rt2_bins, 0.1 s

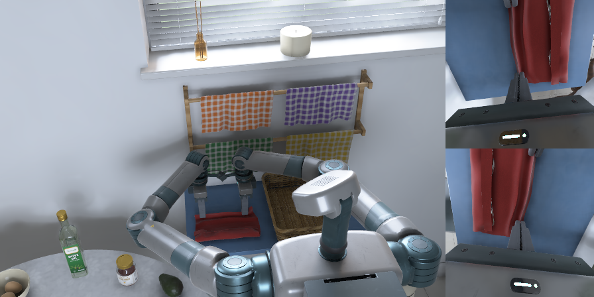R 680 144 23, 0 0 -100, 100 0 0, 2. L 687 312 23, 0 0 -100, -100 0 0, 2. Base. Camera -752 312 1364, 81 -5 -58, -10 -99 -5

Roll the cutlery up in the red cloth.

0 125 128 132 128 128 128 244 125 128 133 128 128 128 247 128 128 128
